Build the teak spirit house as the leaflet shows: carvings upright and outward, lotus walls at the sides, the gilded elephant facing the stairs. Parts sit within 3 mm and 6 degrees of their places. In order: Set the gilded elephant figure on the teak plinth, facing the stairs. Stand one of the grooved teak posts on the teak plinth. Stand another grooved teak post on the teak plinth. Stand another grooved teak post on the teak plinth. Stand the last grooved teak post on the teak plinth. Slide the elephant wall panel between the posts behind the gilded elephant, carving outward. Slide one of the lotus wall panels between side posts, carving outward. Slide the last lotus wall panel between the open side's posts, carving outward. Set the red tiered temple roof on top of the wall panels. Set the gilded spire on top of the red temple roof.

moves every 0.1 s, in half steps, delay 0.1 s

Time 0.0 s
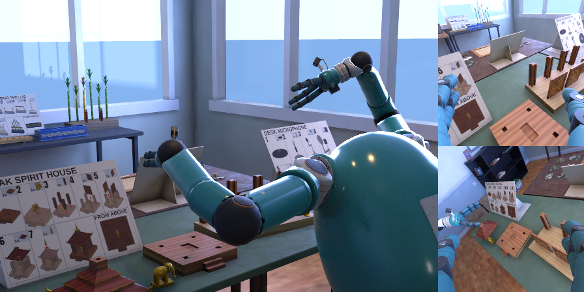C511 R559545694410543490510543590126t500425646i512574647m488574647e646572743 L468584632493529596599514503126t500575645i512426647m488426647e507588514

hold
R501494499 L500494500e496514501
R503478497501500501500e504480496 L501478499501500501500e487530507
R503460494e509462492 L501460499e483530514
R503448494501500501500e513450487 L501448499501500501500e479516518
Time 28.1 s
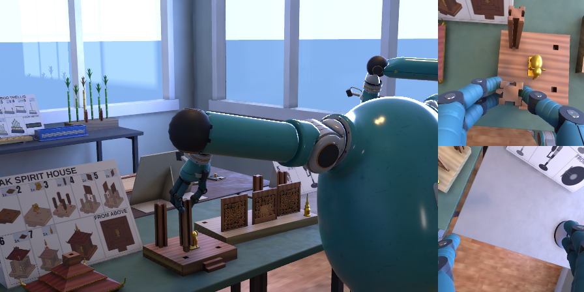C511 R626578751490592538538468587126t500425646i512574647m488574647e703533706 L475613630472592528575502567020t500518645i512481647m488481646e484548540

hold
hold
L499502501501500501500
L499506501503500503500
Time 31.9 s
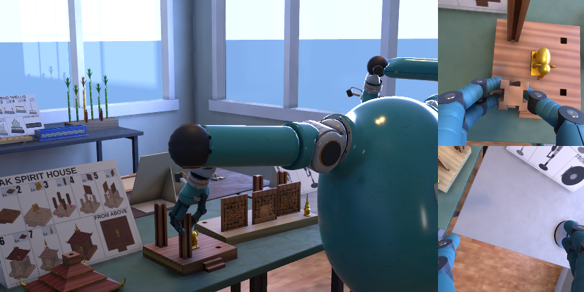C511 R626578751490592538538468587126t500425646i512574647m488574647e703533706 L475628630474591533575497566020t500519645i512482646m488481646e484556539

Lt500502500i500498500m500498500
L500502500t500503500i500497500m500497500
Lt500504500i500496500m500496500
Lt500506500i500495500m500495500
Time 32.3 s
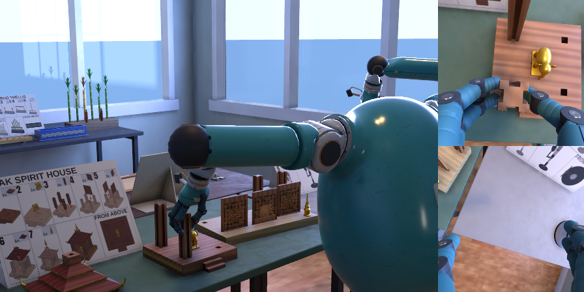C511 R626578751490592538538468587126t500425646i512574647m488574647e703533706 L475628630474591533575497566026t500522646i512479646m488478646e484556539

Lm500497501
hold
L500482500t500501500
L500460500t500501500i500498501m500499500
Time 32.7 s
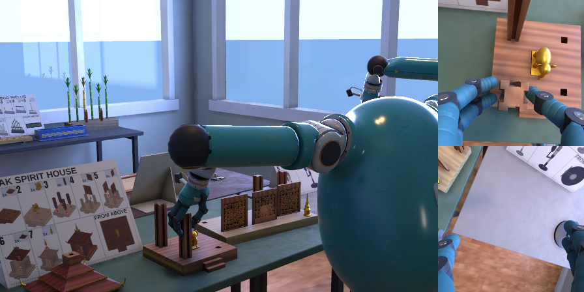C511 R626578751490592538538468587126t500425646i512574647m488574647e703533706 L475628630474591533575497566035t500527646i512475646m488475647e484556539

L499440501t500503500i500496501m500497500
L500430503
L510424521i500498500
L522424545500500497500
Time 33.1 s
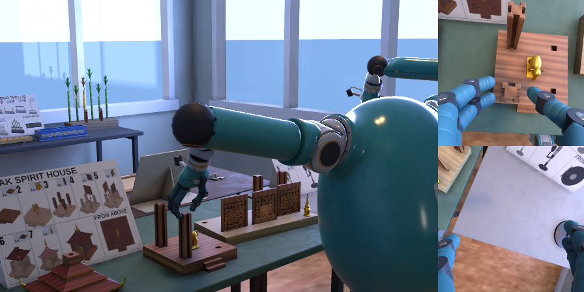C511 R626578751490592538538468587126t500425646i512574647m488574647e703533706 L475614631474591533575498566040t500529646i512472647m488472647e486545539

L534440568501502496500
L541462584503504497500
L548478593501504499500
L552488598501504499500
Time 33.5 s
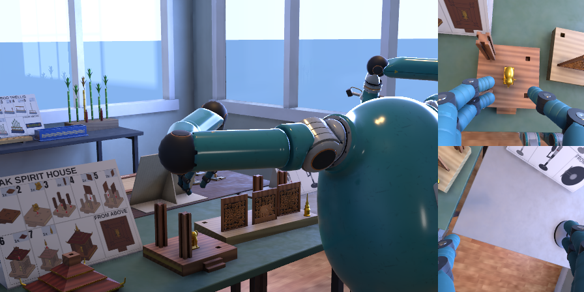C511 R626578751491592538538468587126t500425646i512574647m488574647e703533706 L483602646477591535576494564041t500530646i512471647m488472647e478561552

L552494598501504499500
L553498596501504499500
L553500596501504499500
L551500596501504499500
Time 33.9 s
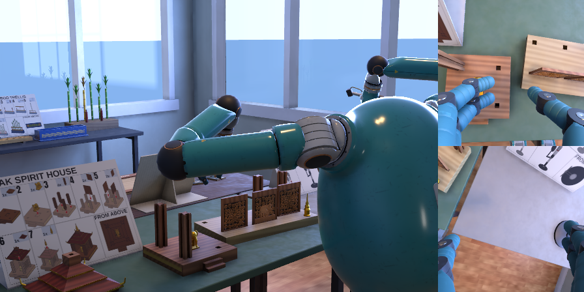C511 R626578751491592538538468587126t500425646i512574647m488574647e703533706 L495601668480591536578493562041t500530646i512471647m488472647e473572581

L551500596
L552500595501504501500
L553500596
L551500596500504500500
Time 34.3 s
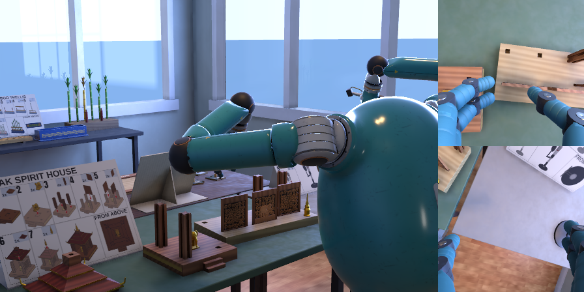C511 R626578751491592538538468587126t500425646i512574647m488574647e703533706 L506601689481591536580493560041t500530646i512471647m488472647e478575607

L551500596499504501500
L552500595
L553500596499502504500
L551500596499502504500
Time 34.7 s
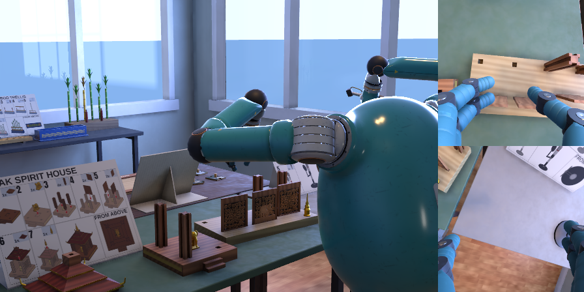C511 R626578751491592538538468587126t500425646i512574647m488574647e703533706 L517601711481592535581495559041t500530646i512471647m488472647e489572628

L551506596499504504500
L549512595
L545520588500502503500
L538530572499502504500
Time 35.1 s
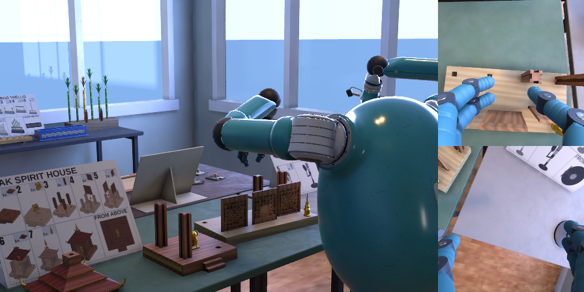C511 R626578751491592538538468587126t500425646i512574647m488574647e703533706 L529603732479592533582498557041t500530646i512471647m488472647e506567646

L525536551
L514538528
L504532513
hold
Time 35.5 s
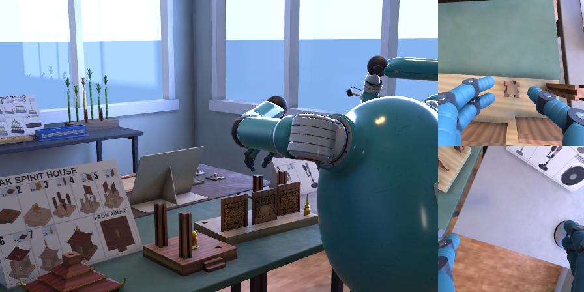C511 R626578751490592538538468587126t500425646i512574647m488574647e703533706 L534611741478592532582500557041t500530646i512471647m488472647e519567654

hold
L500502500
L503514500500502500500
L503528500
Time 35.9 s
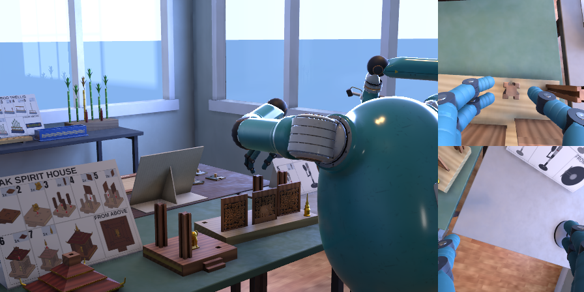C511 R626578751490592538538468587126t500425646i512574647m488574647e703533706 L534613742478592533583500556041t500530646i512471647m488472647e520568654

L501534499
L500534500e501526499
L500532500
L500528500t500495500i500505500m500505500
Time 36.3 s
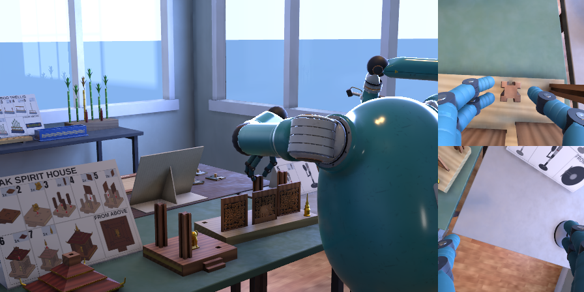C511 R626578751490592538538468587126t500425646i512574647m488574647e703533706 L534620742478592532583500556041t500530646i512471647m488472647e520572653

L500516500m500506500
L500510500t500495500i500506500m500506500
L500504500t500495500i500506500m500506500
L500504500t500495500i500506500m500506500
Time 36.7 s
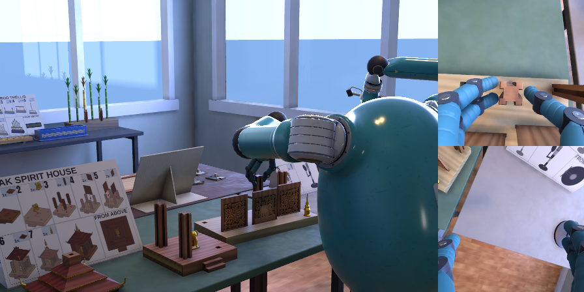C511 R626578751490592538538468587126t500425646i512574647m488574647e703533706 L534623742478592533583500556031t500525646i512477647m488477647e520575653

Lt500495500i500506500m500506500
Lt500495500i500506500m500506500
Lt500499499i500501499m500502499
Lt500494498i500504498m500505498
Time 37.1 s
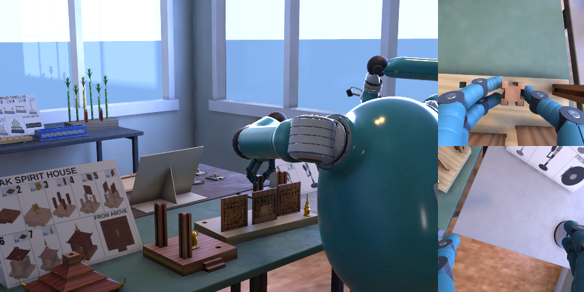C511 R626578751490592538538468587126t500425646i512574647m488574647e703533706 L534624742478592533583500556022t500521646i512482647m488482648e520575653

L500498500t500489496i500507497m500508497
L500480500t500485495i500510497m500510496
L500460500
L500454500i500510497m500511496
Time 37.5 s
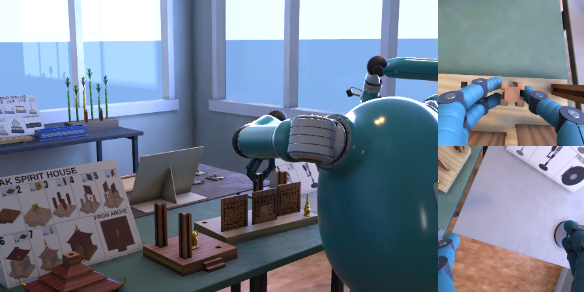C511 R626578751490592538538468587126t500425646i512574647m488574647e703533706 L534621742478592533583500556020t500520645i512482646m488482647e520574653

L500460500
L500474500
hold
hold
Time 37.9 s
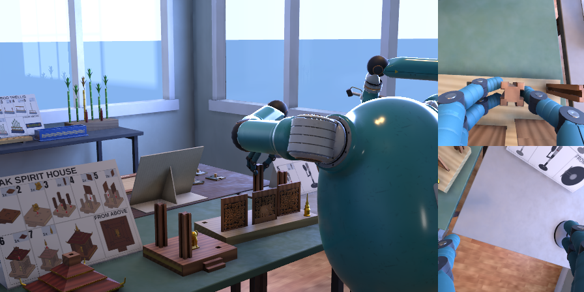C511 R626578751490592538538468587126t500425646i512574647m488574647e703533706 L534614742478592533583500556020t500519645i512482647m488482647e519570654

hold
L483482494
L462468487501500499500
L432472477504498496500
L411484467506498494500
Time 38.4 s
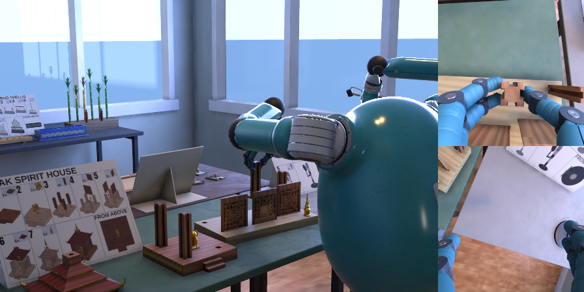C511 R626578751490592538538468587126t500425646i512574647m488574647e703533706 L530610740478592533583499556020t500519645i512482647m488482647e516568652

L401492463506500494500e427516446
L398496463506500494500
L401500457504498496500
L405500450503496497500
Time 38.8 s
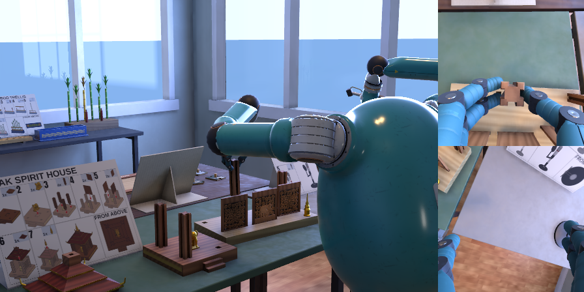C511 R626578751490592538538468587126t500425646i512574647m488574647e703533706 L509608733482591538582493556020t500519645i512482647m488482647e500571641

L414500439
L424502426501498499500
L437502416500496500500
L451500408497496500500
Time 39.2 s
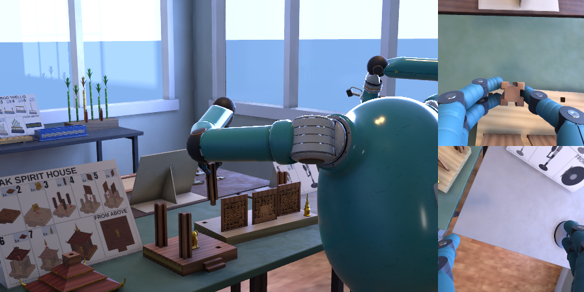C511 R626578751490592538538469587126t500425646i512574647m488574647e703533706 L490608719482590539581491558020t500519645i512482647m488482647e487572625

L464500401496496501500e461510415
L475502395494494503500
L483504395493494504500
L486506398493496504500
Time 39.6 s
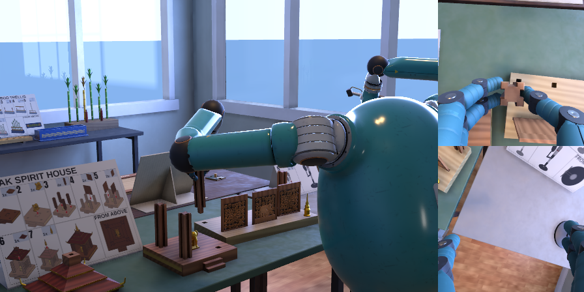C511 R626578751490592538538468587126t500425646i512574647m488574647e703533706 L482608697479591537579493561020t500519645i512482647m488482647e478574606

L489512409492496503500
L490518422492496503500
L493524445
L497526466
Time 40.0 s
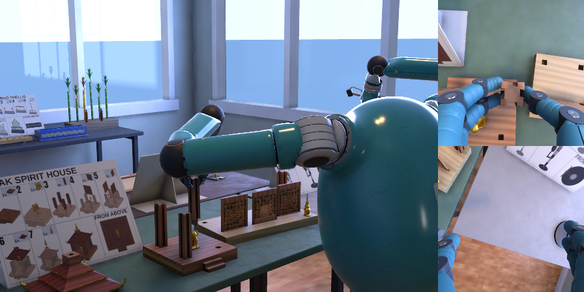C511 R626578751490592538538468587126t500425646i512574647m488574647e703533706 L479610677475592531577499563020t500519645i512482647m488482647e474573589

L499518484
L499506496499498501500
hold
hold
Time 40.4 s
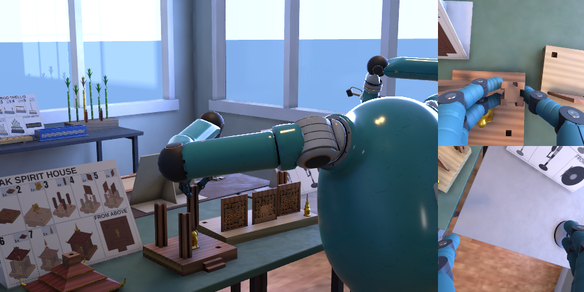C511 R626578751490592538538468587126t500425646i512574647m488574647e703533706 L478614672474592530577500564020t500519645i512482647m488482647e474574584

L500502500
L501506499501500499500
L501512499
L500514500
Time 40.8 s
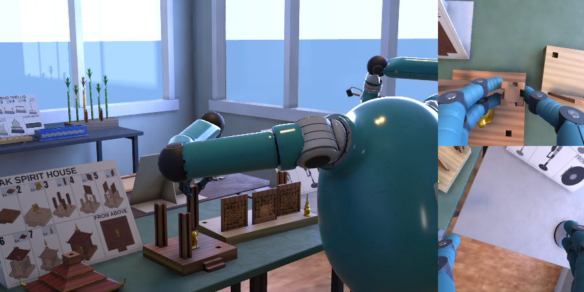C511 R626578751490592538538468587126t500425646i512574647m488574647e703533706 L478615672474592530577500564020t500519645i512482647m488482647e474574584

L500516500
L500518500
L500520500
L500522500
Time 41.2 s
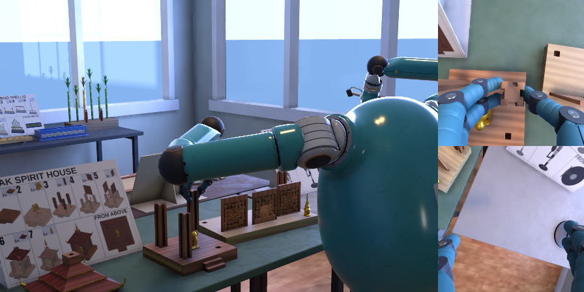C511 R626578751490592538538468587126t500425646i512574647m488574647e703533706 L478618672475592531577500564020t500519645i512482647m488482647e474576583

L501522499
L501522499
L500514500
hold
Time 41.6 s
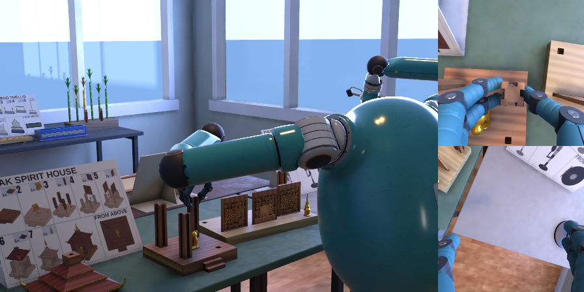C511 R626578751490592538538468587126t500425646i512574647m488574647e703533706 L478623672474592531577500564020t500519645i512482646m488482647e474578582

L500506500500500500500
hold
Lt500490497i500508498m500508498
Lt500497499i500503499m500503499
L500504500t500501500i500499500m500499500
Lt500502500i500498500m500498500
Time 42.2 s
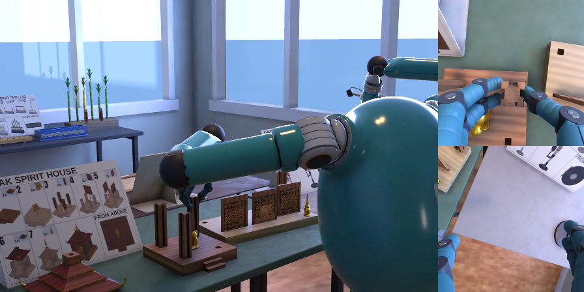C511 R626578751490592538538468587126t500425646i512574647m488574647e703533706 L478623672474591531577500564021t500520645i512482647m488482647e474578582

Lt500503500i500497500m500497500
Lt500504500i500496500m500496500
Lt500505500i500495500m500494500
hold
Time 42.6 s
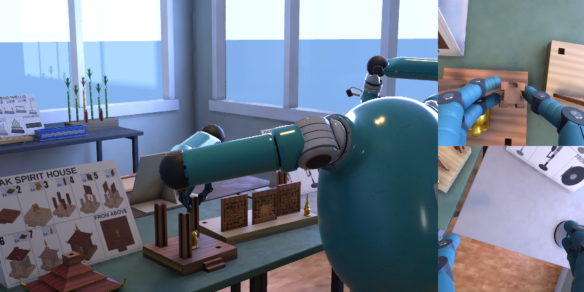C511 R626578751490592538538468587126t500425646i512574647m488574647e703533706 L478623672474592531577500564027t500523646i512479647m488479647e474578582

Rt500501500i500499500m500499500 L500498500i500497500m500497500
R484506501499504501500t500509500i500491500m500491500 L500484500
R462514504499508507500t500512500i500488500m500488500 L500464500
R439524507497514511500t500511500i500489500m500489500 L499448499
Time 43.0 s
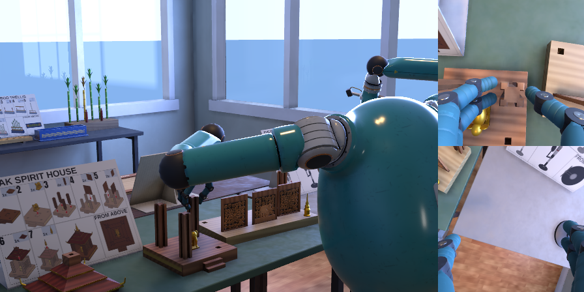C511 R625579751490592538540469586126t500428646i512571647m488571647e702534707 L479622672474591531577500564035t500527646i512475647m488474647e474578582

R419532510497518514500t500508499i500490499m500490499 L499438496
R405536510497520517500t500506500i500489500m500489500 L492432477499500501500
R402538510496520518500t500506500i500489500m500489500 L483432452497500503500
R404538508494520517500t500506500i500488500m500488500 L478436429494498503500
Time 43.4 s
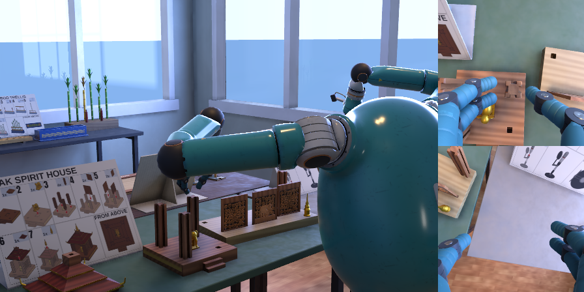C511 R608585753485592537553476581098t500441646i512556647m488556647e690545721 L478609670474591531577500564035t500527646i512474647m488474647e473571582

R404536508494522514500t500507500i500489500m500489500 L476442419494498503500
R402536510493522513500t500508500i500489500m500489500 L475448415493498504500
R401538511493520513500t500508500i500488500m500488500 L473450414493498504500
R404538511494520511500t500509500i500488500m500488500 L472450415493498504500
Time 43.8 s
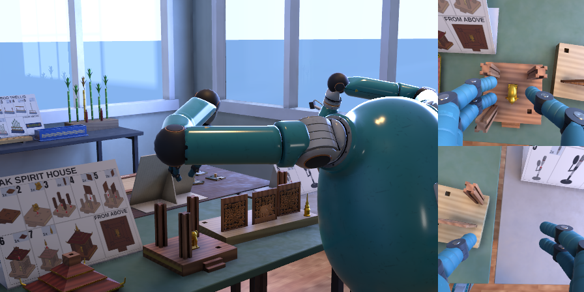C511 R586593754481592534568487572077t500448646i512543647m488543647e671556731 L473595653470592527576505565035t500527646i512474647m488474647e474559566

R405540510493522510500t500509500i500490500m500490500 L473450414492498503500
R412540508493520507500t500509500i500495500m500495500 L475452418492498503500
R428544507494516506500t500511500i500497500m500497500 L479456428493498501500
R449542505497512506500t500504500 L482466442494500503500
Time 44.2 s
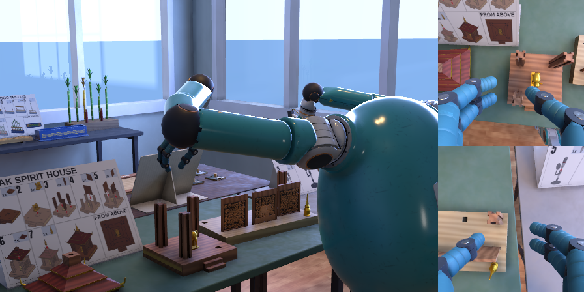C511 R564603757480593531580497560053t500460646i512531647m488531647e647566735 L467583632467592521575512566035t500527646i512474647m488474647e484541545

R469540503499508504500t500509498i500491498m500491498 L486474455496500501500
R484530501t500504500i500499500m500499500 L492482472496498501500
Rt500508499i500495499m500495499 L497492489
Rt500502501i500503501m500503501 L499500499
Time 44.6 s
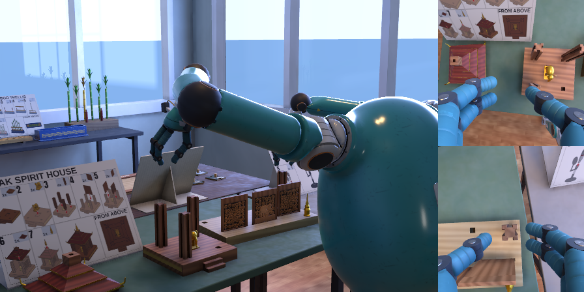C511 R558610757480593531583499556040t500469645i512526646m488526646e643569734 L464578624465592518574515566035t500527646i512474647m488474647e489534539

hold
R500500500
R499510501499500501500i500502500m500502500
R497524503
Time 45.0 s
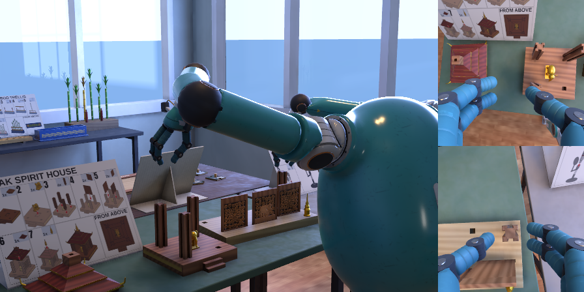C511 R557610757479593531583499556041t500470646i512528647m488528647e643569734 L464578624465592518574515566035t500527646i512474647m488474647e489534539

R497534503
R499538501
R500536500
R500532500500502500500t500502500i500499500m500499500
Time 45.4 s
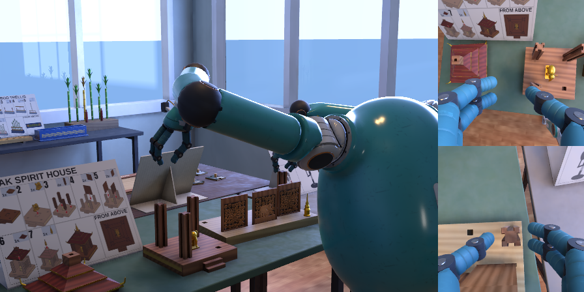C511 R557617758479593531583500556042t500470646i512529647m488529647e643572734 L464578624465592518574515566035t500527646i512474647m488474647e489534539

R500522500t500506500i500495500m500495500
R501512499
R500506500t500506500i500495500m500495500
R500504500t500506500i500495500m500495500
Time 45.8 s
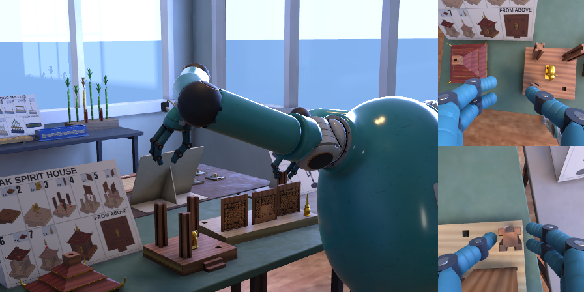C511 R557622758479593531583500555034t500475646i512526647m488526647e644575734 L464578624465592518574515566035t500527646i512474647m488474647e489534539

R500504500t500506500i500495500m500495500
Rt500506500i500495500m500495500
Rt500506500i500495500m500495500
Rt500502499i500499500m500499500
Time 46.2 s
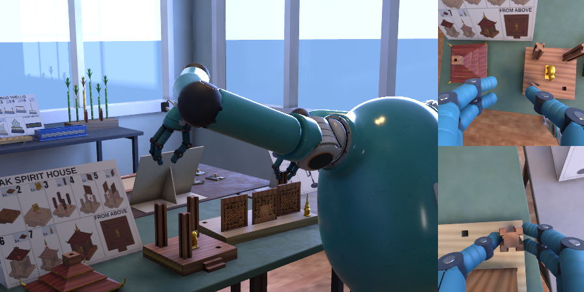C511 R557623758479593531583500555023t500481646i512521647m488521647e644575733 L464578624465592518574515566035t500527646i512474647m488474647e489534539

Rt500507497i500495498m500495498
R500488500t500512495i500491497m500491497
R500468500t500514494i500490496m500489496
R500454500
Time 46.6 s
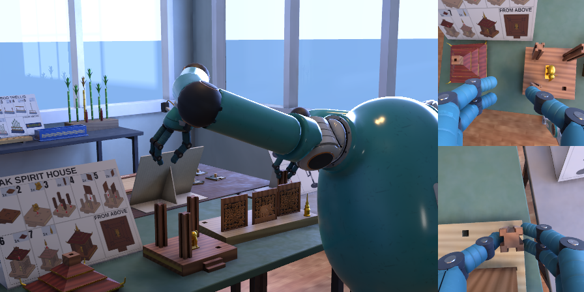C511 R557621758479593531583500555020t500482646i512520647m488520647e644575734 L464578624466592518574515566035t500527646i512474647m488474647e489534539

R500454500i500490497
R499468501t500513495
R500486500
hold
